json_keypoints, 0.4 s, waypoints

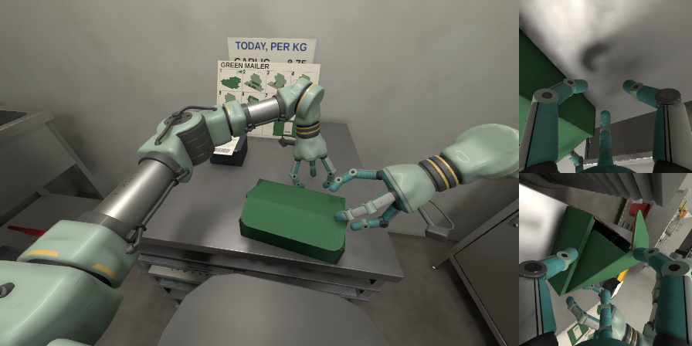R 394 -111 972, -12 76 -63, 14 64 75, 90, tips 0 -53 146, 46 26 146, -45 26 146. L 549 -59 900, -11 -26 -96, 99 -2 -11, 60, tips 0 38 146, 33 -19 147, -33 -19 147. Base. Head 11 41. Camera 108 15 1300, 73 15 -66, 20 -98 0
{"right": {"points": [408.4, -202.6, 1047.8, 386.1, -146.3, 930.6, 401.4, -75.5, 1013.2], "thumb": [0.0, -53.2, 146.4], "index": [46.1, 26.4, 146.5], "middle": [-45.4, 26.3, 146.4]}, "left": {"points": [561.8, -28.2, 1015.7, 588.6, -59.7, 896.2, 509.5, -58.4, 904.6], "thumb": [0.0, 37.7, 146.5], "index": [33.0, -18.8, 146.7], "middle": [-32.7, -19.0, 146.6]}, "base": [0.0, 0.0, 0.000], "head": [0.200, 0.722]}

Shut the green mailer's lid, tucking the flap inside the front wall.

{"right": {"points": [370.3, -204.4, 1049.3, 357.2, -145.8, 932.2, 377.1, -77.9, 1013.7], "thumb": [0.0, -53.6, 146.5], "index": [44.4, 24.1, 146.5], "middle": [-46.4, 26.9, 146.4]}, "left": {"points": [538.8, -44.5, 1015.9, 562.4, -79.4, 896.7, 483.6, -70.2, 905.0], "thumb": [0.0, 37.8, 146.5], "index": [33.2, -18.9, 146.6], "middle": [-32.7, -19.2, 146.5]}, "base": [0.0, 0.2, 0.000]}
